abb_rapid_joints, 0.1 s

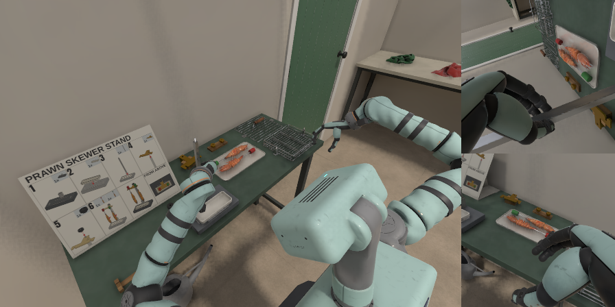R joints 94 133 -67 109 161 -73 25, 414 -415 219, -3 47 -88, 100 7 0, 50, tips 13 8 105, 20 71 105, 6 71 105. L joints 84 34 -33 105 64 -81 -10, 629 -17 193, 86 1 -51, -5 100 -8, 7, tips 13 -28 104, 21 -47 105, 5 -49 105. Torso joints 133. Base. Camera 110 266 727, 60 -49 -63, -64 -77 -2
T_ROB_R: MoveAbsJ [94.5,132.7,-67.2,109.5,161.3,-72.8,24.9], vmax, fine, tool0;
T_ROB_R: g_MoveTo 50.1;
T_ROB_R: Set_thumb [12.9,8.0,104.6];
T_ROB_R: Set_index [19.8,70.5,105.4];
T_ROB_R: Set_middle [5.5,70.7,104.9];
T_ROB_L: MoveAbsJ [83.8,33.8,-33.0,105.3,64.0,-80.6,-10.1], vmax, fine, tool0;
T_ROB_L: g_MoveTo 6.9;
T_ROB_L: Set_thumb [12.6,-28.5,103.7];
T_ROB_L: Set_index [20.6,-47.4,105.3];
T_ROB_L: Set_middle [5.0,-48.6,105.3];
Set_torso [133.0];
Set_base [0.0,0.0,0.0];

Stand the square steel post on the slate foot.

T_ROB_R: g_MoveTo 50.0;
T_ROB_R: Set_thumb [12.7,7.4,104.7];
T_ROB_R: Set_index [19.8,70.7,105.4];
T_ROB_R: Set_middle [5.6,70.9,104.9];
T_ROB_L: MoveAbsJ [83.1,33.8,-33.2,105.6,63.4,-80.2,-10.2], vmax, fine, tool0;
T_ROB_L: g_MoveTo 0.0;
T_ROB_L: Set_thumb [14.6,-42.5,98.7];
T_ROB_L: Set_index [18.3,-39.2,102.3];
T_ROB_L: Set_middle [4.8,-41.3,101.9];
